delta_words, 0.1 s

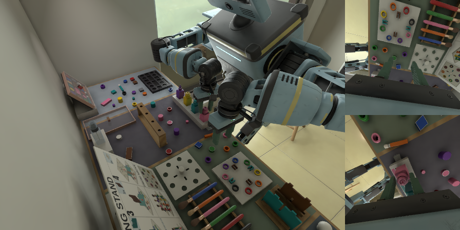R 135 570 644, 0 100 0, -95 0 -33, 37. L 156 494 408, 0 100 0, -85 0 -52, 48. Base. Camera 666, -2 68 73, 100 3 0

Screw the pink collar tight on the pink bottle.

R right 0 ccw 29 L right 0
